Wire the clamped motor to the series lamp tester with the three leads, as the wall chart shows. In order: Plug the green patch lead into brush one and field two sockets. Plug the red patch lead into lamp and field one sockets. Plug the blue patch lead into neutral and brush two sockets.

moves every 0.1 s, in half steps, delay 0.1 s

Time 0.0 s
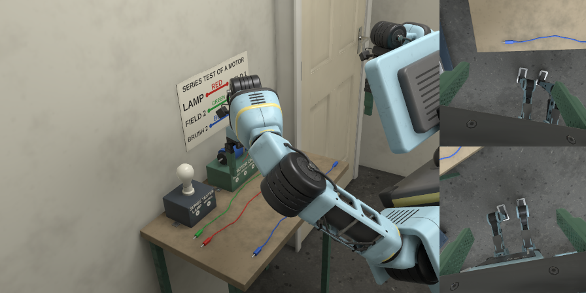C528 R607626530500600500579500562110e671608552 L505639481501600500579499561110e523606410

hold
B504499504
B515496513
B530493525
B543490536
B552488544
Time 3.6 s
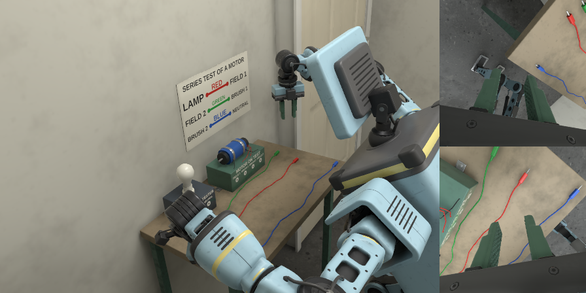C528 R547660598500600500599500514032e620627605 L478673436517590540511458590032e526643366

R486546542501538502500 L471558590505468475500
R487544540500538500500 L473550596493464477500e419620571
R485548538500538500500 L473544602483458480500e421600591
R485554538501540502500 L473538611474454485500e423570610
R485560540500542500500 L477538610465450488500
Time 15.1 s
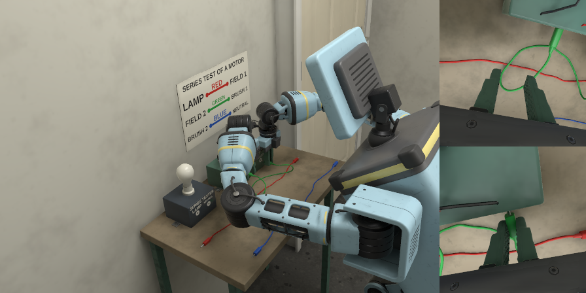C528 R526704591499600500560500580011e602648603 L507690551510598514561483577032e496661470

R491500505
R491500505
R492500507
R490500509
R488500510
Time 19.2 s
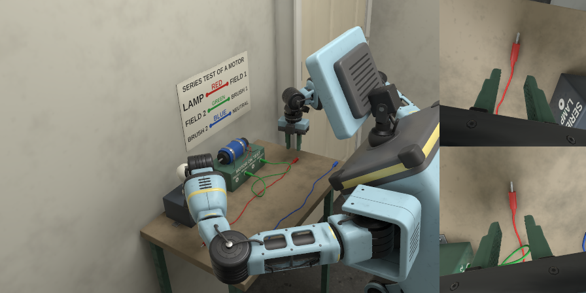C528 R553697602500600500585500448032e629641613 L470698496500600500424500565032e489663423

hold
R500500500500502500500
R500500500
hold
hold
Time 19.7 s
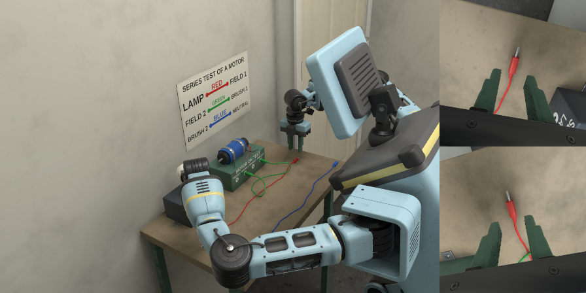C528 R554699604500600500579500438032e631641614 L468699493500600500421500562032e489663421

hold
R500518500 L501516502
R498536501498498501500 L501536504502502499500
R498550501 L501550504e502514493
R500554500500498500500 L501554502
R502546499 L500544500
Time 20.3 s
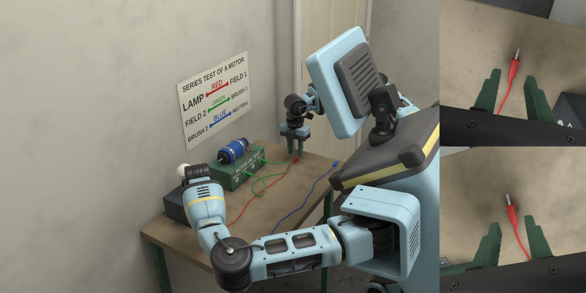C528 R554705604500600500579500439032e630644614 L468706494500600500422500562032e490666420

R500534500 L500534500
R499518498 L500516500
hold
R500502500
hold
R500502500499500498468 L500502500500500500468
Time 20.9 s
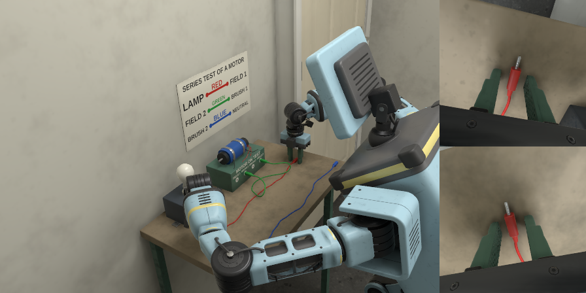C528 R554713604500600500580500439032e630647615 L468713494500600501422500562032e490668420

hold
R500502500500500500500
hold
hold
hold
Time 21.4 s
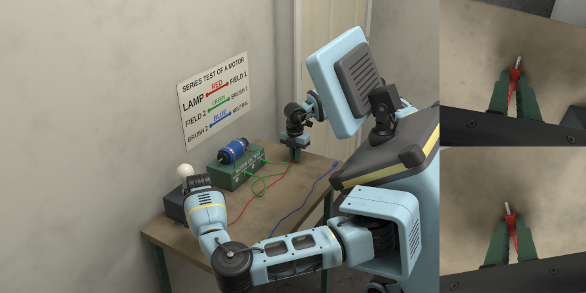C528 R554713604500600500579500439011e629647615 L468713494500600501422500562011e490668420

R499498498 L500500500
R498478494 L502482499
R496456487500496500500 L504458501500504500500
R485440473501476504500 L502440501500522500500
R473440460503456503500 L501440504500540500500
R463448455504448505500e468472485 L500450506500548500500
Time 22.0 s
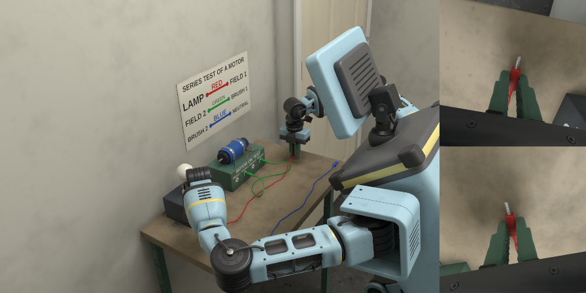C528 R553705601499600500584501445011e629644614 L469705494500600501427500568011e490666420

R458462452502446506500e464480484 L500462508499550498500
R458472452500446506500e462490485 L500470508500552500500
R456478453500444506500e462494485 L499478509500552500500
R456482451500444506500e461494483 L496482507500550500500
R454486451500446506500 L497486509500550500500e498486513
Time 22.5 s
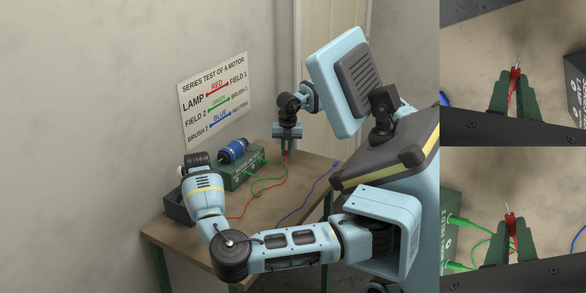C528 R542695588494600500600506494011e619640610 L469695496500600500466500594011e489661423

R452490452498446507500 L497488509500552500500e499476509
R450492455498446507500 L497490509500552500500e500472506
R449494455498446507500 L495494510500552500500
R444496454498444507500 L493496512500552500500
R443502457497444505500 L493500512500552500500
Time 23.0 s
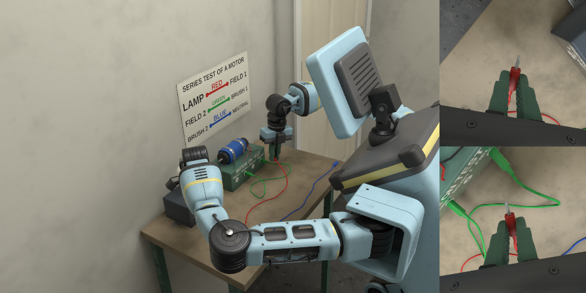C528 R529692575489599495589512543011e607640604 L468692499500600500514500599011e489656426

R440504462495446506500 L491500513500552500500
R446504473495456506500 L490504514500550500500
R457506482497468503500 L490506514501546502500
R476504491499482502500 L493506511501528502500
hold
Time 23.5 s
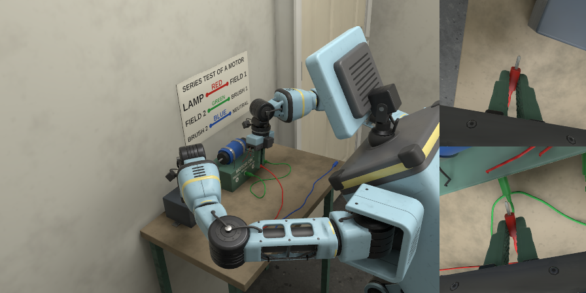C528 R514692567489598486562518577011e593645596 L465692502500600500557500582011e488657430

R499500502
hold
R500500500
R499502496 L501502502
R490512486 L508512512
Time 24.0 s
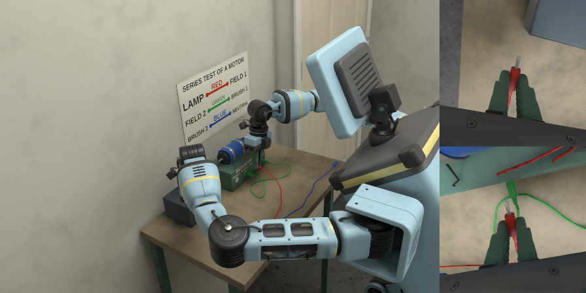C528 R513693566489598486559518578011e593645595 L465693503500600500560500580011e488657431

R477526474502500499500 L515526527500502500500
R464540465 L516540539
R457546463502498501500 L514546544501502502500e499512532
R463540474 L507538537502502501500
R473526485 L502526527
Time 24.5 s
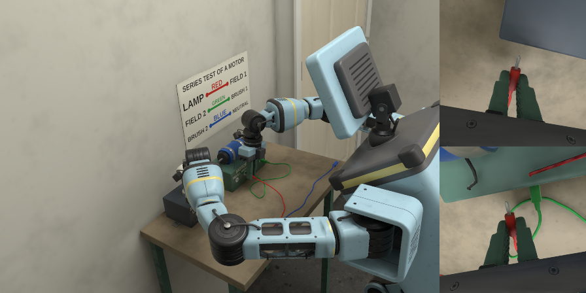C528 R506701560489599487559517579011e585649588 L468701510499600500561500579011e488660436

R484514495 L498514515
hold
hold
hold
R498500501 L498500499
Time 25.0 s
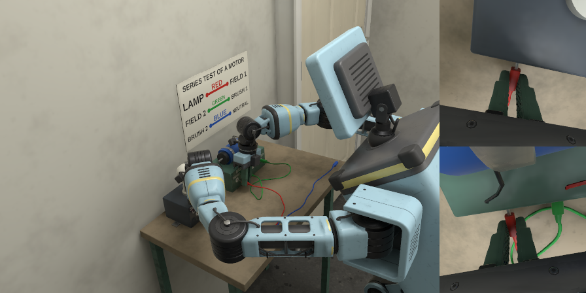C528 R502704558489599487559517579011e582651585 L469704514499600501562500579011e488662439

R497500503 L494498500
R493500504 L490498503
R491498505 L489498505
R492500507 L490500507
R492500507 L492500507
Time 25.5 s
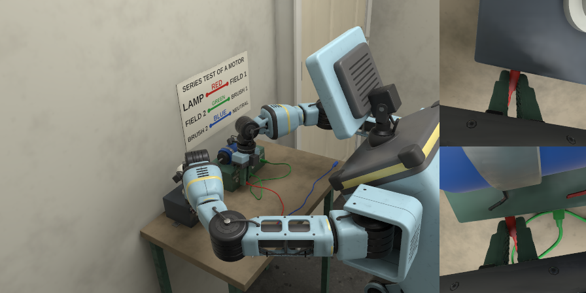C528 R500704559489599487559517579011e581652584 L467704515500600501562499579011e489661440

R490500507 L490500507
R490500507 L488498508501500502500
R488500510 L488498508
R486500510 L486498509
R488500508 L486498509
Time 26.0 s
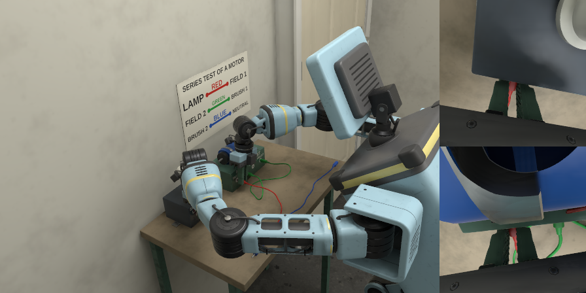C528 R498704560489599487559517579011e580652582 L465704516500600500562500578011e489661443

R485500511 L484500509
R483500514 L481500512
R483500512
R488500508
hold
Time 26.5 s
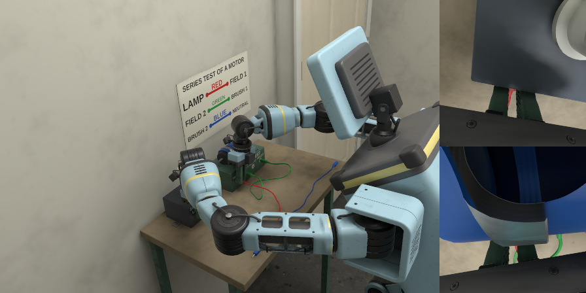C528 R497704561490599487559517579011e578653580 L464704517501600500562500578011e489661445

hold
R495500504 L494500502
R501500498 L501500498
R503500497 L503500497
hold
L501498498
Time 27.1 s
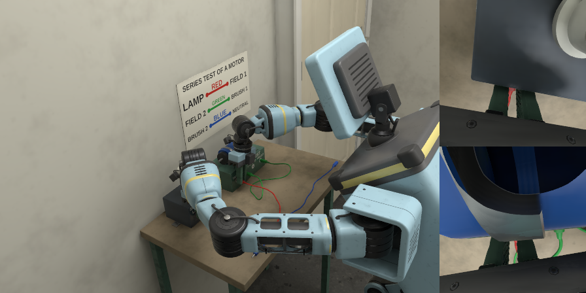C528 R497704561489599487559517579011e579652581 L464704517499600501562500578011e489661444

hold
L502500499
hold
hold
hold
L500500500500500500500
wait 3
R503500497500500500521 L502500499500500500521
hold
hold
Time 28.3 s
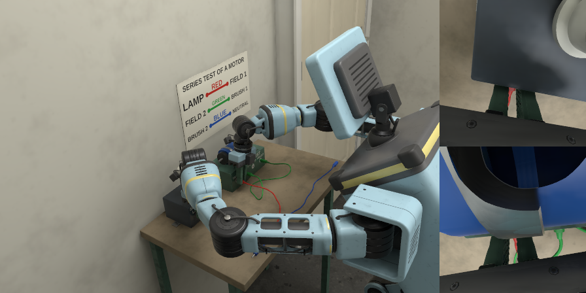C528 R497704561488599487559517579013e580652581 L464704517499600501562500579013e489661444

hold
hold
R508488500 L505488494
R521468500 L511470488
R544456505500510500500 L525456480500490500500
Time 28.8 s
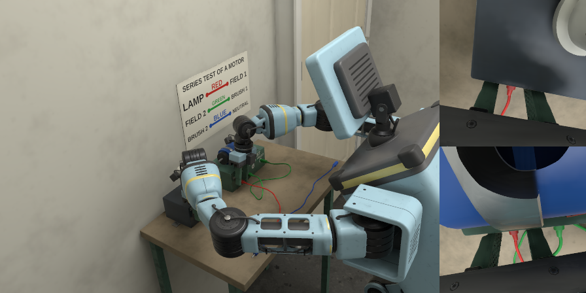C528 R498703561488599487559517579032e580652582 L464703517499600501562500579032e489661443

R569454514501526498500 L541454469500474500500
R589464523501540496500 L549462462499462498500
R598472526503548495500 L550472459499454498500
R603482529503550495500 L548482460499450498500e501490456
R604488531503552495500 L548488460499450498500e504476451
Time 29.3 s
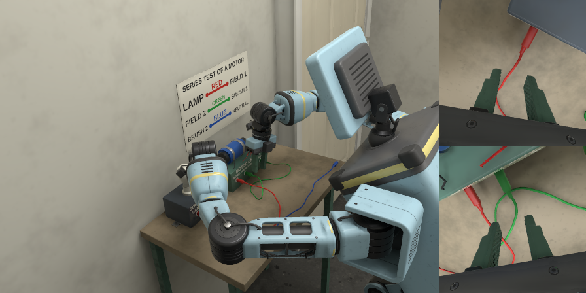C528 R517693565487599492578515561032e596644597 L474693508499600501540500592032e488659434

R604494533500552494500 L548494460499450498500e505476455
R605498535500552492500 L546498461499450498500
R605502537500554492500e586486536 L545500461499450498500
R603504535500554494500e589488531 L545502463499450498500
R603506535500552492500e588498527 L545504463499452498500
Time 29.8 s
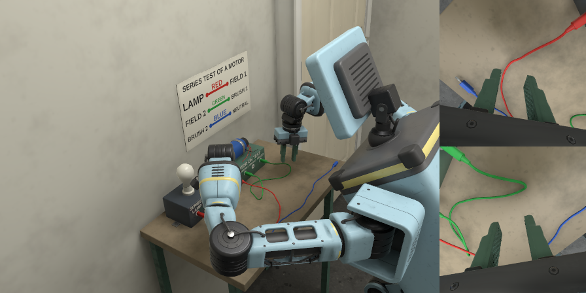C528 R546692573490600499598510517032e619639610 L487692497499600500494500600032e489655421

R604510537500552492500e591506524 L543506464500452500500
R604512537498554492500e598508520 L543508464500450500500
R604514537498554492500 L543512464499450498500
R598516539498552492500 L542516466499450498500
R591520537498548494500 L538518467499450498500
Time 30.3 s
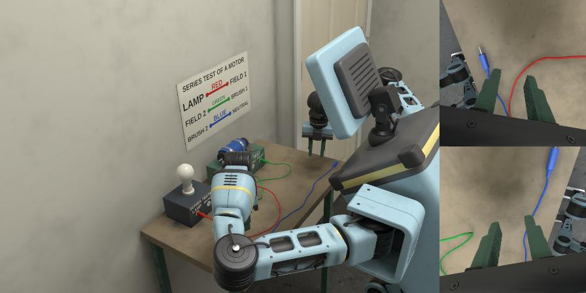C528 R571694582495600501596505473032e645641616 L498693488499600500454500589032e492656411

R575520533496540495500 L535520470499454498500
R554516525497530497500 L528520475502462499500
R532512515499518496500 L518516484500474500500
R512506507 L506508494499488498500
L500502500
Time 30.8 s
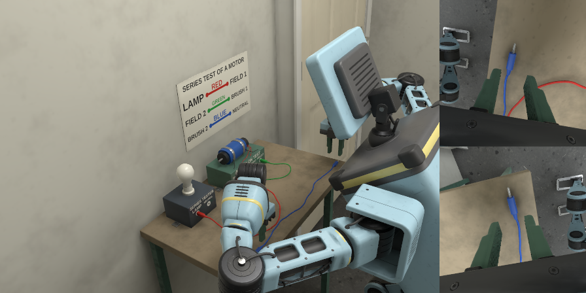C528 R591699590500600500580500439032e664647615 L507699479500600500421500562032e494658404

R500500500500500500500 L498500501500500500500
hold
R500510500 L502510499
R501528502 L501528498
R501544502500498500500e502510501 L499544498
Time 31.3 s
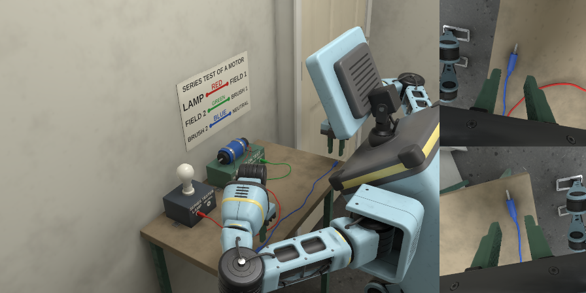C528 R591699590500600500579500439032e664648615 L507699479500600500420500561032e494658404

R500554500e499510502 L499554498500502500500e503514495
R500550500502498499500 L500550500
R500540500 L502538499
R500524500 L502522499
L500510500
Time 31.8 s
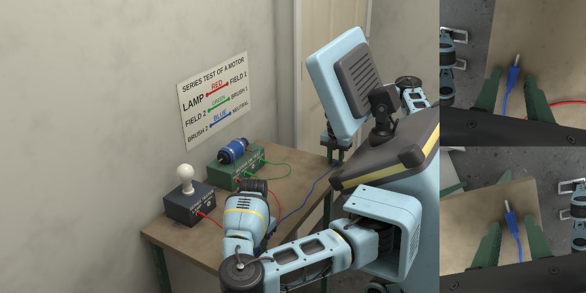C528 R591712591501600501580500440032e663651616 L507712479500600500421500561032e495662402

hold
hold
R500502500500500500468 L500502500500500500468
hold
hold
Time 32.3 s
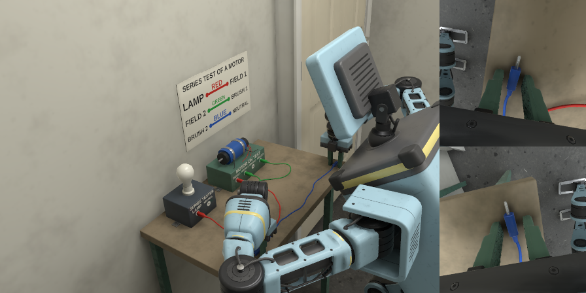C528 R592713590500600500580500440021e663651616 L507713479500600500421500561018e495662402

hold
R498496501 L498496501
R494476500 L497474503
R486452496501494502500 L495452506500506500500
R467440489500474500500 L486440517500526500500
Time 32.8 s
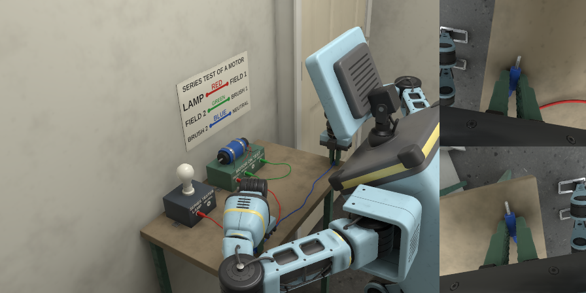C528 R591709590500600501580500441011e663651616 L507709479500600500421500562011e495662402

R450440486500454500500 L477440526500546500500
R437450486500446500500e435464499 L470452532500554500500
R433464487500444500500e430468496 L467464535500556500500e488482537
R431472488500442500500 L465472536500556500500
R429478488498442501500 L464478538501556502500
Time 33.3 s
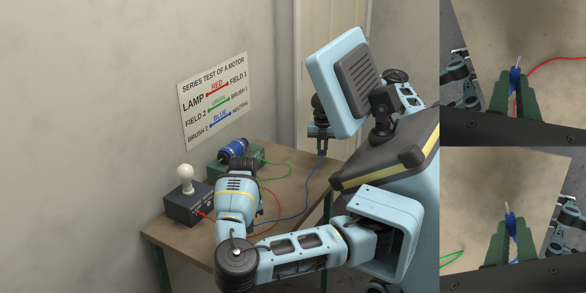C528 R576696587500600501598500481011e649643616 L500696487500600500455500590011e492657410

R426484489500444500500 L462484539501554502500
R424488490500444500500 L460488540500554500500
R422492492500444500500e428490482 L460490540500556500500
R420492493501444502500 L459494542501556502500
R417494494501444502500 L455496545501556502500
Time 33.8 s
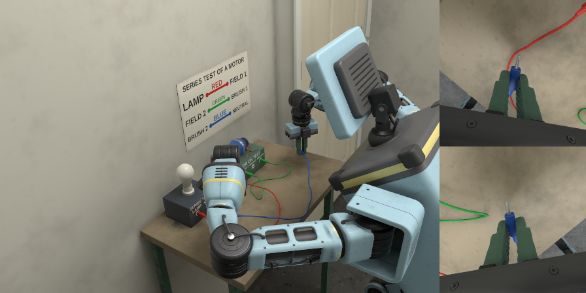C528 R555692585500600500594500534011e629640613 L490692498500600500506500600011e489656421

R413500497500444500500 L453498546500556500500
R411504502500446500500 L448502549500554500500e497494551
R414504506501450502500 L448504549501552502500e499494551
R431504507501462502500 L454504541501542502500e501496544
R452504506501474502500 L465504530501528502500
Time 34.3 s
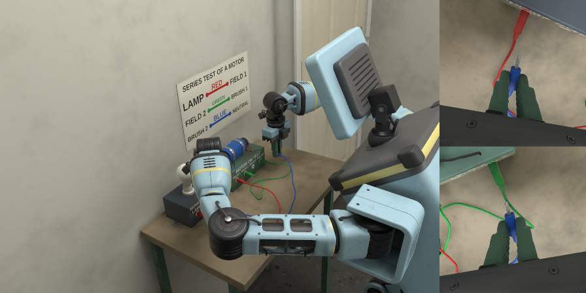C528 R532692585500600499567500574011e608642605 L477692511500600500553500585011e488655435

R476504505 L482504516501514502500
L495502506
R500500500502500499500
hold
R500500500500500500500
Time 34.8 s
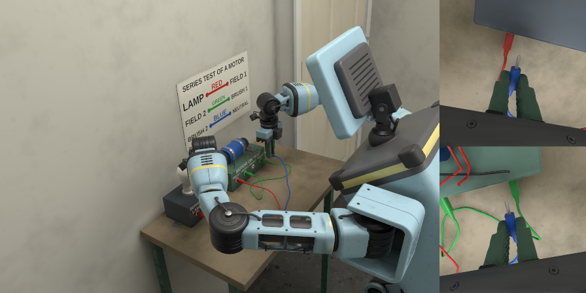C528 R527693586500600500561500580011e603643602 L473693515500600500561500579011e489655440

R499502498 L501502504
R490514488 L510514514
R478528477 L517528528
R470542471500498500500 L521540540500502500500
R466544473 L520544544
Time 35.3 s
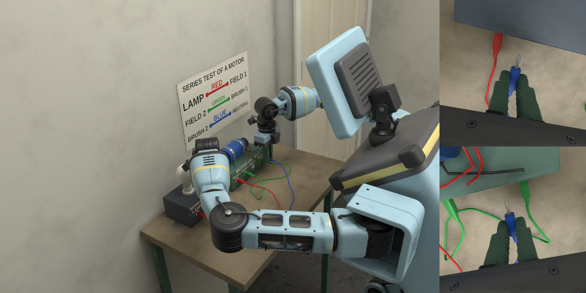C528 R524697583500600500561500580011e600644601 L476697519500600500561500579011e489656442

R471536480501498502500 L511538536501502502500
R478526490 L502526527
R489514497 L500512513
R496504499 L501504504
hold
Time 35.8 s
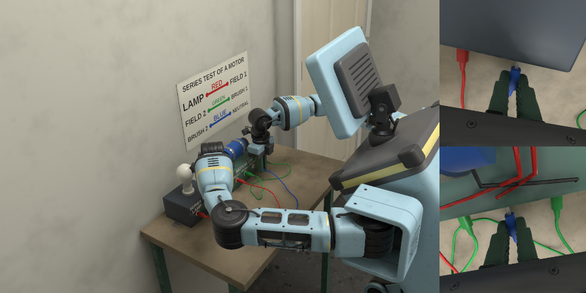C528 R518705579499600500560500580011e594649597 L478704526499600500562500579011e490660449

hold
L498500499
R497498505 L494500500
R494498508 L490500501
R492498507 L490500503
R491500505 L491500505
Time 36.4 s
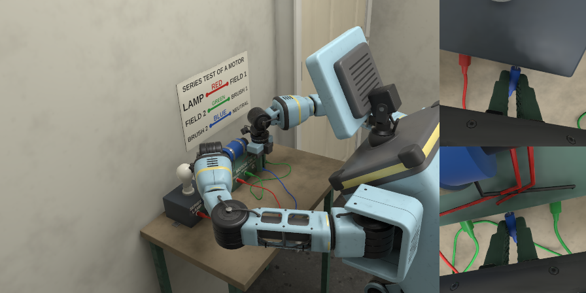C528 R518704580499600500560500580011e593649596 L477704526499600500562500579011e490660450

R490500507 L492500507
R490500507 L490500507
R490500507 L487500506
R488500510 L487500506
R486500510 L486500509
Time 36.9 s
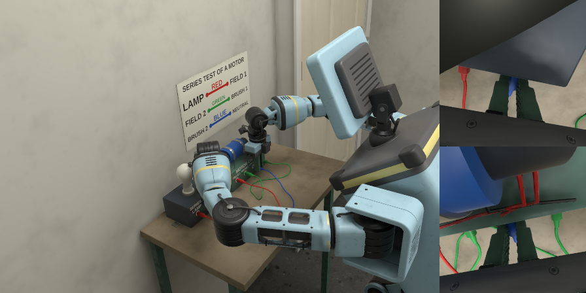C528 R516704582500600500559500580011e591649595 L475704528500600500562500578011e490660452

R488500510 L485500507
R485500511 L484500509
R483500514 L482500510
R481500514 L480500510
L485500507
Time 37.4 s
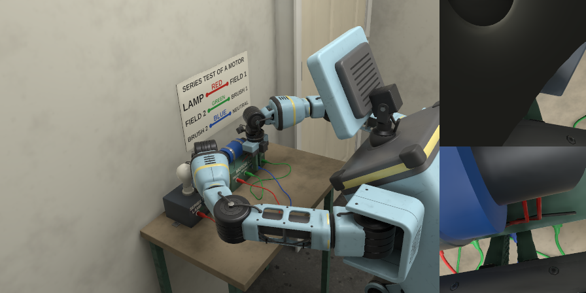C528 R514704583500600500559500580011e590650593 L473704529500600500562500578011e491660454

hold
hold
R495500504 L494500502
R502500499 L499500496e497492482
L501500496
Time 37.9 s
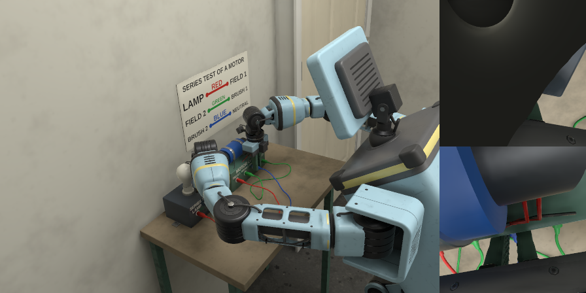C528 R514704583500600500560500580011e590650593 L473704529500600500562500579011e491660454

R502500499
hold
hold
L500500500500500500500
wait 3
R501500498499500498521 L501500498500500500521
hold
